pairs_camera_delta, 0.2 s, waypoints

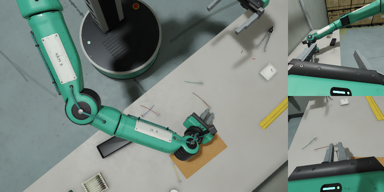R 260 71 936, 56 -52 64, 72 69 -7, 13. L 247 -239 713, -73 67 13, -60 -72 36, 110. Camera 1005, 0 -12 -99

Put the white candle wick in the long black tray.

R: position x=-8 y=+2 z=-5 rotation rx=+0.0 ry=+0.0 rz=+0.3 grip=-2 | L: position x=+0 y=+0 z=+0
